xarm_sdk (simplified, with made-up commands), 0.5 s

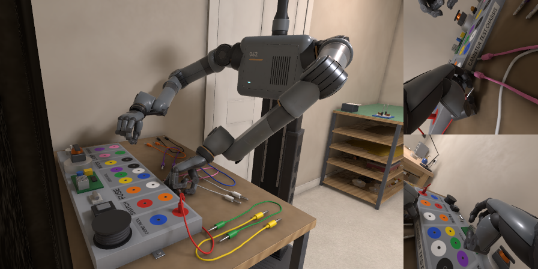R 594 -277 137, 44 24 -86, 77 39 51, 9, tips 17 28 108, 26 64 109, 6 44 75, -13 40 67. L 561 -75 2, 34 15 -93, -72 68 -16, 8, tips 16 -29 106, 25 -64 109, 6 -44 75, -13 -40 66. Base. Camera 1086 383 408, -78 -56 -28, -60 80 4
right.set_servo_cartesian([593.9, -277.0, 137.2, 149.5, -0.9, 117.4])
right.set_gripper_position(80)
right.move_thumb(17.3, 28.5, 108.0)
right.move_index(25.5, 64.2, 109.1)
right.move_middle(5.6, 43.8, 75.1)
right.move_ring(-13.1, 40.1, 67.2)
left.set_servo_cartesian([560.8, -74.6, 1.9, -170.4, 19.8, -130.1])
left.set_gripper_position(72)
left.move_thumb(15.8, -29.2, 106.4)
left.move_index(25.5, -63.8, 108.6)
left.move_middle(5.6, -43.9, 75.1)
left.move_ring(-13.1, -40.3, 66.4)
base.move(0.0, 0.0, 0.0)

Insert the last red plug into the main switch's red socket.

right.set_servo_cartesian([595.0, -277.1, 136.7, 149.6, -0.9, 117.4])
right.move_thumb(17.4, 28.4, 107.3)
right.move_index(25.4, 64.0, 109.0)
right.move_middle(5.6, 43.9, 75.2)
right.move_ring(-12.9, 39.9, 66.9)
left.set_servo_cartesian([561.5, -74.4, -2.6, -170.3, 19.7, -130.0])
left.set_gripper_position(2)
left.move_thumb(16.9, -32.5, 107.2)
left.move_index(24.2, -55.3, 108.6)
left.move_middle(5.6, -43.9, 75.2)
left.move_ring(-13.5, -40.3, 66.5)
base.move(0.1, 0.0, 0.0)
